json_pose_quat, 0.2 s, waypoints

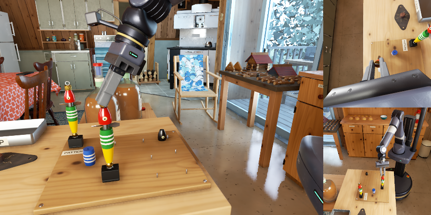R 596 79 202, 38 33 -86, 66 -75 0, 17. Camera 355 448 320, 27 -91 -31, -96 -29 0
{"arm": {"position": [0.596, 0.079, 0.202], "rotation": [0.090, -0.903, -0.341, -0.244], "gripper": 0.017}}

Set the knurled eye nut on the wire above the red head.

{"arm": {"position": [0.596, 0.080, 0.200], "rotation": [0.058, -0.940, -0.221, -0.254], "gripper": 0.000}}
